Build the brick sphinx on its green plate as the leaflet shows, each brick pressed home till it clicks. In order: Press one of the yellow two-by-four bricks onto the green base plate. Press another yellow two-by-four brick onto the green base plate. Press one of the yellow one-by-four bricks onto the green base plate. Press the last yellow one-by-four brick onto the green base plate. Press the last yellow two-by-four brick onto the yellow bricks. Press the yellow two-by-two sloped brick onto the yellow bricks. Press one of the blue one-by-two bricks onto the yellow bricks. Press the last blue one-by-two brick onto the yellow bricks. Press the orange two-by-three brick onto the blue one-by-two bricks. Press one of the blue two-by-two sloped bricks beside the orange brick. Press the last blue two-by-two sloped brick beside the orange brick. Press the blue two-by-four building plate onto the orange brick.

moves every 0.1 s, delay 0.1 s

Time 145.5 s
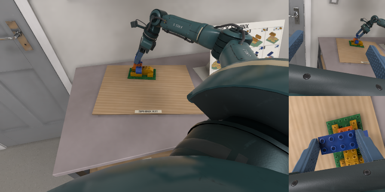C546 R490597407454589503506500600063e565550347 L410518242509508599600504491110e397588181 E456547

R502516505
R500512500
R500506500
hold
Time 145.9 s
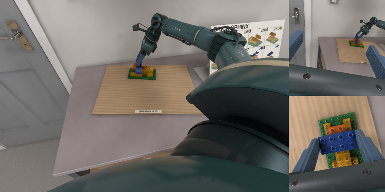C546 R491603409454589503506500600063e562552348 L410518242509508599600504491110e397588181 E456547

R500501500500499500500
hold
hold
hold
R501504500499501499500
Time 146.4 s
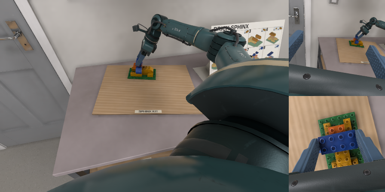C546 R491603409454589503505500600063e562552348 L410518242509508599600504491110e397588181 E456547

R501508501499501498500
R500508501
R500506500
R500508499
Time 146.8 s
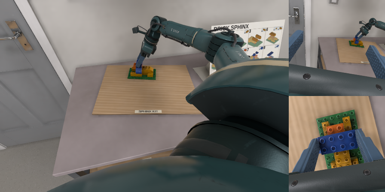C546 R491606410455590502506500600063e561552348 L410518242509508599600504491110e397588181 E456547

R501512499499500499500
R501514499499500498500
R501518499499500497500
hold
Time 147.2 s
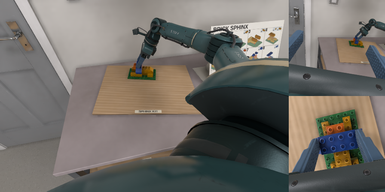C546 R491607410455589503506500600063e560553349 L410518242509507599600504491110e397588182 E456547

R501514499498500499500
R501508499499500499500
R500502500
R500501500500500499500
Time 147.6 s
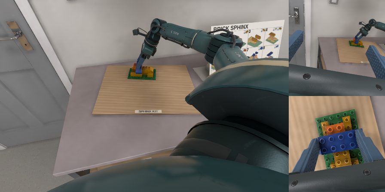C546 R491607410455589503506500600063e561553348 L410518242509508599600504491110e397588181 E456547

hold
hold
R500500500500500500512
hold
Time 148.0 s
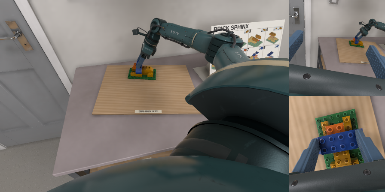C546 R491607409456590503506500600067e561553348 L410518242509508599600504491110e397588181 E456547

R500500500
hold
R500498500
R500490500
R499479499
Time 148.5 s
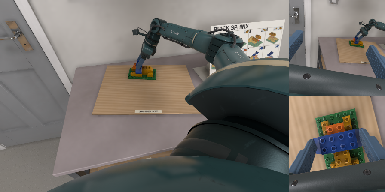C546 R491607409456590503506500600075e561553348 L410518242509508599600504491110e397588181 E456547

R497468496500502499500
R493463492500505499500
R485466485500510500500e508486499
R477474477499514500500
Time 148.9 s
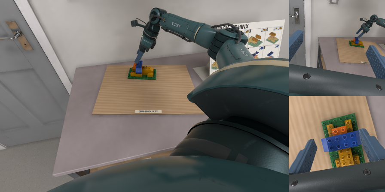C546 R490595408456590504510500600075e562549348 L410518242509508599600504491110e397588181 E456547

R474479472499516500500
R473481472500517500500
R475482473500516501500
R477484475500515501500
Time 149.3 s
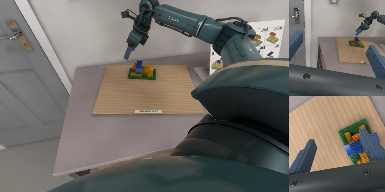C546 R478584396459590515534500594075e564545348 L410518242509508599600504491110e397588181 E456547

R482488481499512500500
R487492487499508500500
R494496494
hold
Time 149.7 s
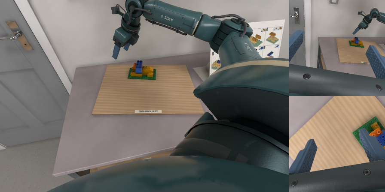C546 R472580389461590521548500588075e562544349 L410518242509508599600504491110e397588181 E456547

R500500500500500500500
hold
hold
hold
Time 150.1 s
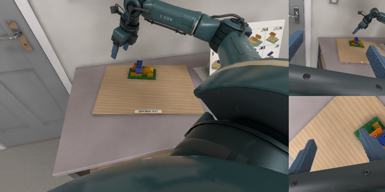C546 R472580388461590521548500588075e561544349 L410518242509508599600504491110e397588181 E456547

hold
hold
hold
hold
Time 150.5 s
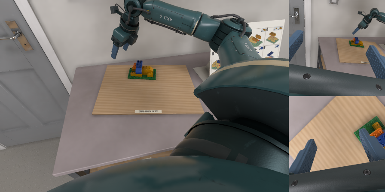C546 R472580388461590521548500588075e561544349 L410518242509508599600504491110e397588181 E456547

done
